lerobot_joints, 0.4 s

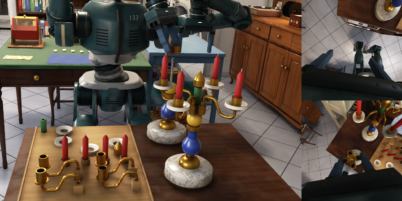R joints 136 -1 -115 76 -49 56 22, 493 128 312, 35 34 -87, 70 -72 0, 49. L joints 136 77 -99 135 -56 107 -117, 260 282 252, 0 0 -100, 0 -100 0, 110. Torso joints 321. Base. Camera 1524 -162 543, -91 21 -36, 19 98 7
{"right_j1.pos": 136.2, "right_j2.pos": -1.3, "right_j3.pos": -115.1, "right_j4.pos": 75.5, "right_j5.pos": -49.5, "right_j6.pos": 55.5, "right_j7.pos": 22.4, "right_grip.pos": 45, "left_j1.pos": 136.3, "left_j2.pos": 76.5, "left_j3.pos": -98.8, "left_j4.pos": 134.7, "left_j5.pos": -55.9, "left_j6.pos": 107.5, "left_j7.pos": -117.2, "left_grip.pos": 100, "t1.pos": 320.8, "forward.pos": 0.0, "left.pos": 0.0, "turn_left.pos": 0.0}

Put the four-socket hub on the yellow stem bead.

{"right_j1.pos": 134.3, "right_j2.pos": -1.9, "right_j3.pos": -116.4, "right_j4.pos": 76.6, "right_j5.pos": -50.9, "right_j6.pos": 52.5, "right_j7.pos": 23.5, "right_grip.pos": 36, "left_j1.pos": 136.2, "left_j2.pos": 76.5, "left_j3.pos": -98.8, "left_j4.pos": 134.7, "left_j5.pos": -56.0, "left_j6.pos": 107.4, "left_j7.pos": -117.3, "left_grip.pos": 100, "t1.pos": 320.8, "forward.pos": 0.0, "left.pos": -0.1, "turn_left.pos": 0.0}
